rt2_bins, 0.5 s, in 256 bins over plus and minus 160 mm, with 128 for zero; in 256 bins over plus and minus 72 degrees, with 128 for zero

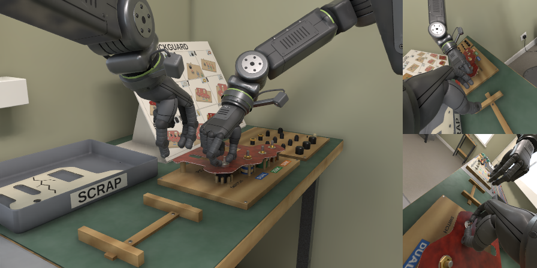R 435 40 30, -1 5 -100, -23 97 5, 6, tips 14 26 90, 15 53 90, 5 37 59, -8 34 52, -17 33 47. L 383 178 108, 0 0 -100, -38 92 0, 40, tips 13 -13 104, 20 -66 105, 6 -65 105, -8 -34 56, -18 -33 50. Base. Camera -68 461 273, 78 -57 -26, -59 -81 1

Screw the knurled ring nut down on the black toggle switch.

0 126 129 129 128 128 154 224 127 121 131 128 133 130 128 128 130 128 128 129 127 128 128 128 128 128 128 128 128 130 128 128 128 128 128 128 128 128 128 128 128 128 128 128 128 128 128 128
